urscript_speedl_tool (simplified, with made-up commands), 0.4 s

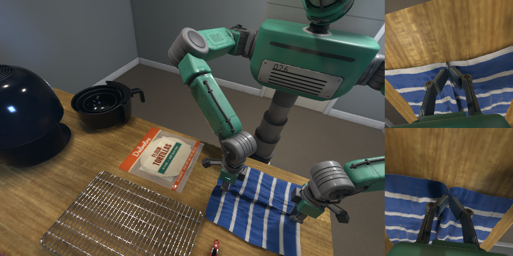R 152 622 355, 0 100 0, 41 0 91, 3. L 368 623 258, 0 100 0, -41 0 -91, 4. Base. Camera 634, 4 69 72, 100 -6 0

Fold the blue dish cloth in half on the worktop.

right: speedl(in_tool([0.000, -0.003, -0.036, 0.00, 0.00, 0.00]), a=5)
right: rq_move(244)
left: speedl(in_tool([0.000, 0.003, -0.036, 0.00, 0.00, 0.00]), a=5)
left: rq_move(239)
set_base([0.000, 0.000, 0.000])
